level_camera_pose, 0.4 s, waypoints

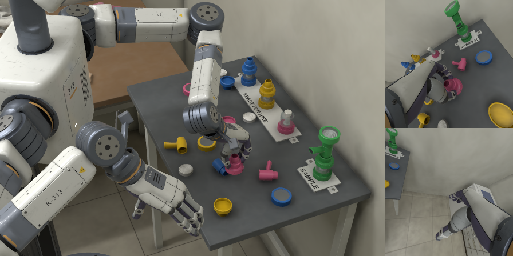R -58 867 732, 0 100 0, 99 0 -14, 96, tips 15 -12 123, 21 106 124, 4 106 125, -13 107 122, -28 104 102. L 103 1104 1131, 0 100 0, -78 0 -62, 29, tips 15 -24 124, 24 -67 125, 6 -68 125, -10 -40 64, -21 -39 58. Base. Camera 1186, -1 66 75, 100 1 0
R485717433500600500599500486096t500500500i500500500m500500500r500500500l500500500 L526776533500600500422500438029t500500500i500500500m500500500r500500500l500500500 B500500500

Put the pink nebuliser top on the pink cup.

L542768553500600500463500407014t501485496i499508498m499509497r500500495l500500496
